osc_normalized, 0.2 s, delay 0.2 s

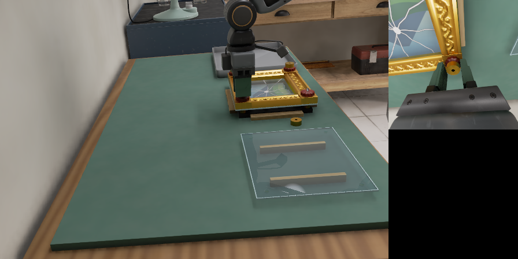R 562 182 91, 1 0 -100, -32 95 0, 31. Base. Camera 362 1163 448, 30 -86 -42, -95 -29 -8

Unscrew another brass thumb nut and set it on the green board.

[0.001, 0.002, -0.002, 0.000, 0.002, -0.712, 0.35, 0.000, 0.000, 0.000]
